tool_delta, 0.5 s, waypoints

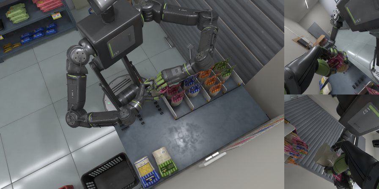R 46 917 416, 95 7 29, -29 3 96, 62, tips 15 9 125, 24 85 126, 6 85 126, -10 41 65, -22 39 59. L 64 867 420, -31 95 -11, 93 32 16, 35, tips 16 -26 125, 22 -77 127, 3 -77 127, -13 -86 122, -28 -88 109. Base. Camera 1170, -4 92 39, 100 4 0

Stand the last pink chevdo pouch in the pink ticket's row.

R500500500500500500498t499501500i500499500m500499500l500500500 L500500500500500500469t502485499i499516499m501519498r500500500l500500500 B500500500
